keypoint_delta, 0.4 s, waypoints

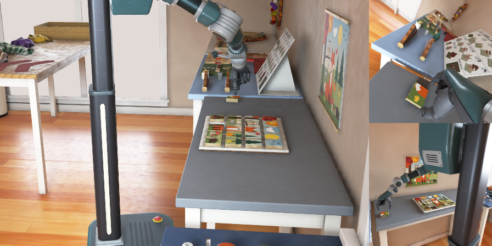R 235 535 2137, 0 100 0, 28 0 96, 41, tips 15 8 124, 15 85 125, 7 43 75, -10 40 66, -21 39 59. Base. Camera 589, 0 31 95, 100 0 0

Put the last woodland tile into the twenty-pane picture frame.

R502532501502499506497499494t500506500i500495500m500500500r500501500l500500500 B500500500
